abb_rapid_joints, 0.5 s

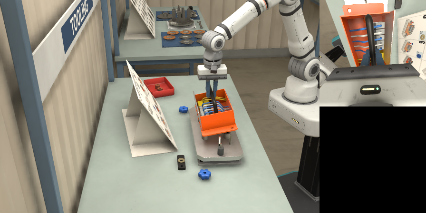R joints -6 21 97 0 61 117, 582 54 217, 0 1 -100, 93 -36 0, 16. Torso joints 506. Camera 1286 1265 905, -32 -82 -47, -92 38 -3
MoveAbsJ [-5.8,21.2,97.4,0.4,61.2,116.6], vmax, fine, tool0;
g_MoveTo 15.7;
Set_torso [505.8];

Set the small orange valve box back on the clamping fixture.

MoveAbsJ [-5.8,21.7,97.3,0.4,60.8,116.5], vmax, fine, tool0;
g_MoveTo 0.0;
